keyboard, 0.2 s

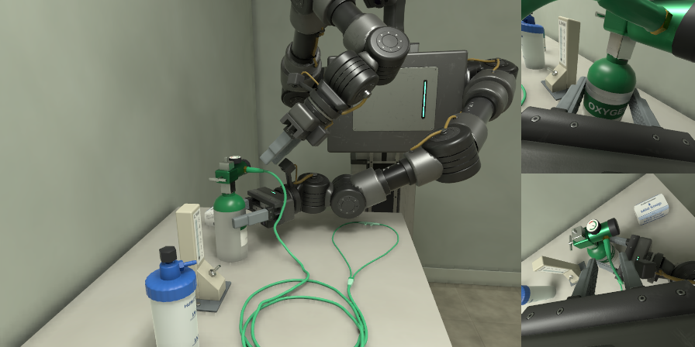R 15 179 776, -69 70 16, 42 21 89, 34. L -74 293 762, -85 3 -52, -52 0 85, 64. Camera 1229, -1 26 97, 100 4 0

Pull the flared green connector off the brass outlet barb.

R> a11 f9 w4 L> x10
